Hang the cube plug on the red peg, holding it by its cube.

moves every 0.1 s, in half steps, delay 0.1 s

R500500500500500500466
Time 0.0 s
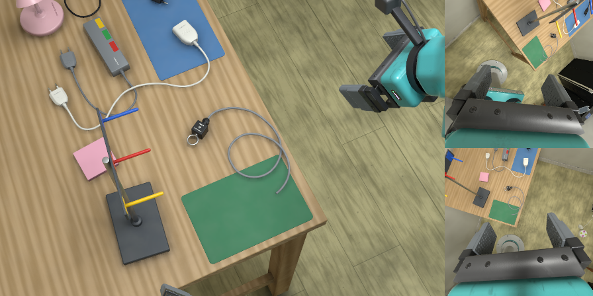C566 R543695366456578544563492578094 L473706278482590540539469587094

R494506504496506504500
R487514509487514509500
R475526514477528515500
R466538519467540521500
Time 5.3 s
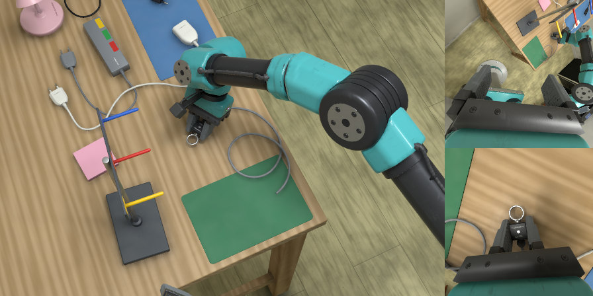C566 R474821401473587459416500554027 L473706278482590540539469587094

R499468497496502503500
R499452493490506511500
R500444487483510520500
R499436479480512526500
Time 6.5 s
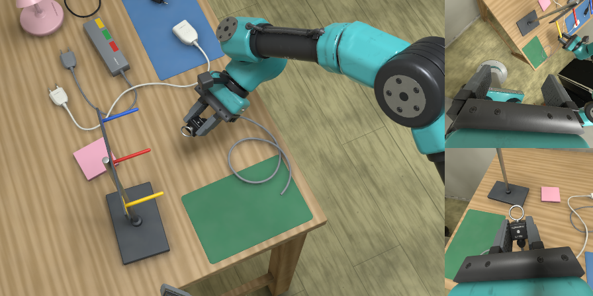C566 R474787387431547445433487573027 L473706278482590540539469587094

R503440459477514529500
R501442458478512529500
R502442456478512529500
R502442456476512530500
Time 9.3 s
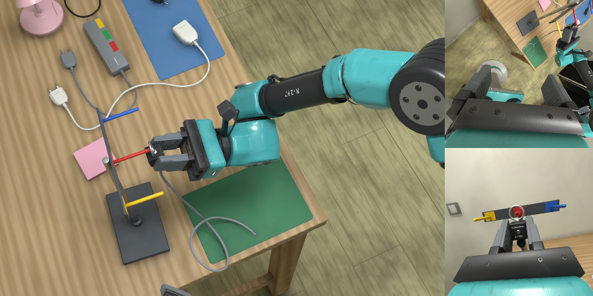C566 R461745354413459472469500595027 L473706278482590540539469587094

R477502493
R477504493
R479504494
R481504493
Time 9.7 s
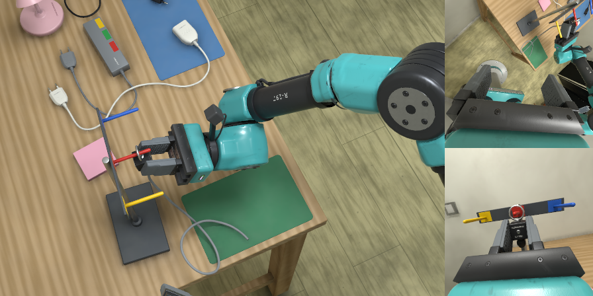C566 R456745352413460472469500595027 L473706278482590540539469587094

R488508496
R492510498
R496508500
hold
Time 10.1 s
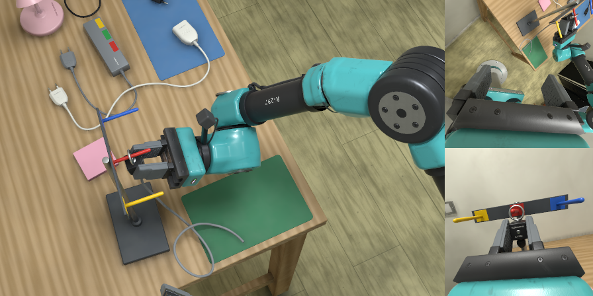C566 R453747351413460472469500595027 L473706278482590540539469587094

hold
hold
hold
R500500500500500500533
hold
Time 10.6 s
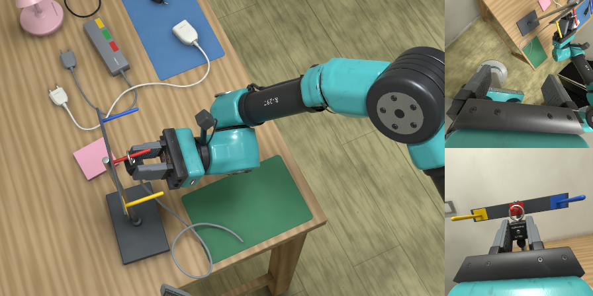C566 R452747351413460472469500595027 L473706278482590540539469587094

hold
hold
hold
hold
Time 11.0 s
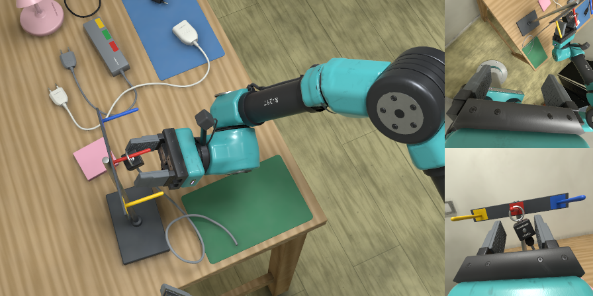C566 R452747351413460472469500595058 L473706278482590540539469587094

hold
hold
R506500501500500500534
R517500506
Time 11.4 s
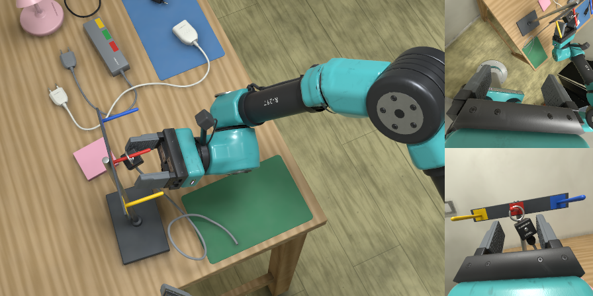C566 R452747351413460472469500595060 L473706278482590540539469587094

R534498513
R550498516
R563496521
R571496524
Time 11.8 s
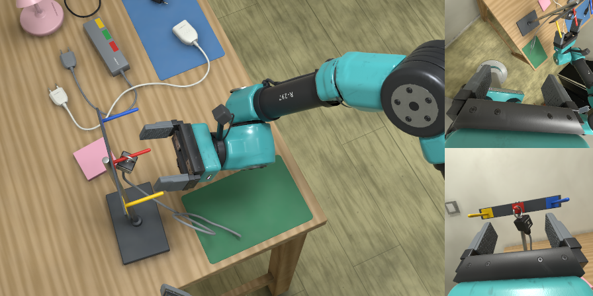C566 R461747354413460472469500595094 L473706278482590540539469587094

R571492523
R563492521
R552492517
R535494511
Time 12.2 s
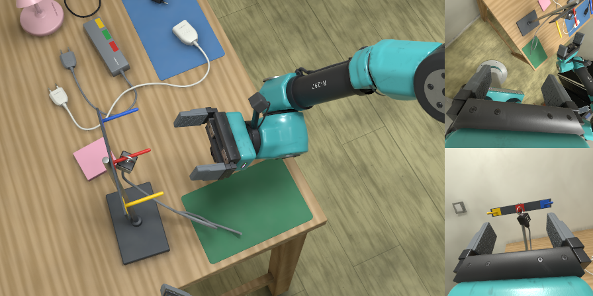C566 R476745359413460472469500595094 L473706278482590540539469587094

R521498506
hold
hold
hold
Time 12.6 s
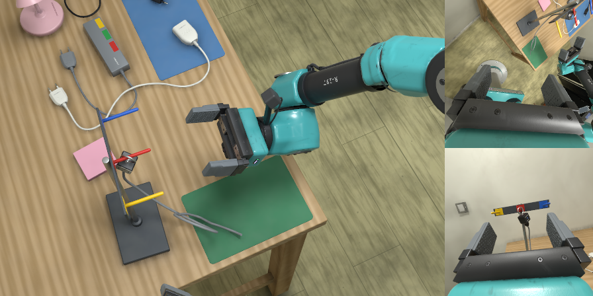C566 R480745360413460472469500595094 L473706278482590540539469587094

hold
hold
hold
hold
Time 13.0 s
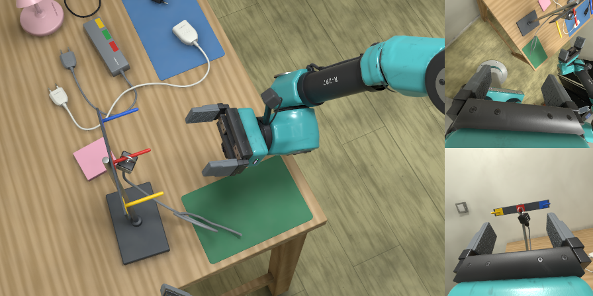C566 R480745360413459472469500595094 L473706278482590540539469587094

hold
hold
hold
hold
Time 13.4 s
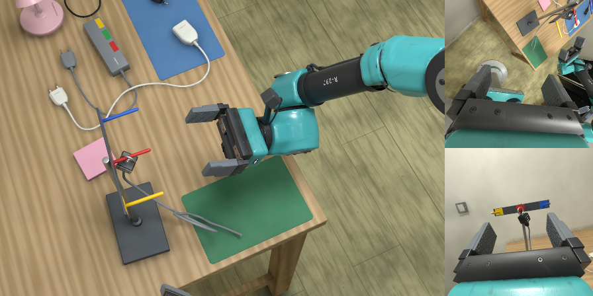C566 R480745360413459472469500595094 L473706278482590540539469587094

done
